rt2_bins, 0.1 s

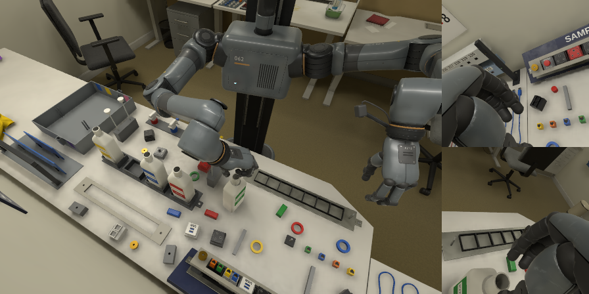R 546 25 232, 0 -1 -100, -49 87 -1, 38, tips 17 19 124, 26 74 125, 6 74 125, -13 41 66. L 548 358 312, 0 0 -100, -98 -19 0, 38, tips 17 -19 124, 26 -74 125, 6 -74 124, -13 -40 66. Base. Camera 883 72 794, -58 -17 -79, -27 96 0

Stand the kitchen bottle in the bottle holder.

0 128 128 120 128 128 128 154 128 128 128 128 128 128 128 128 128 128 128 128 128 128 128 128 128 128 154 128 128 128 128 128 128 128 128 128 128 128 128 128 128 128
